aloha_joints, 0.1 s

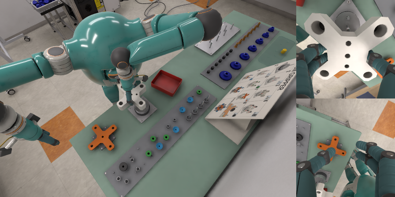R joints 118 99 -61 112 -65 106 3, 420 -334 232, 0 1 -100, -73 -68 -1, 39, tips 0 -28 145, 12 28 147, -12 27 147. L joints 144 49 -85 125 -64 78 78, 324 10 157, 1 0 -100, 91 -42 0, 67, tips 0 45 145, 12 -39 146, -12 -38 146. Torso joints 373. Base. Camera 703 -40 756, -47 16 -87, 40 91 -5
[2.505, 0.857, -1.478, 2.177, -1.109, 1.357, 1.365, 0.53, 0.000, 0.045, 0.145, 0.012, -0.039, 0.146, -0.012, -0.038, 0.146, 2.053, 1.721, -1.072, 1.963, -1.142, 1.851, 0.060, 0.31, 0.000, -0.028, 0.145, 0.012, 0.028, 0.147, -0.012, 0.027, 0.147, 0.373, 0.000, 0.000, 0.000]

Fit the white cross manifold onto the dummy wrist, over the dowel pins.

[2.495, 0.883, -1.474, 2.185, -1.110, 1.359, 1.342, 0.41, 0.000, 0.012, 0.138, 0.012, -0.011, 0.140, -0.012, -0.011, 0.140, 2.054, 1.721, -1.072, 1.963, -1.141, 1.851, 0.061, 0.31, 0.000, -0.029, 0.145, 0.012, 0.028, 0.147, -0.012, 0.027, 0.147, 0.373, 0.000, 0.000, 0.000]
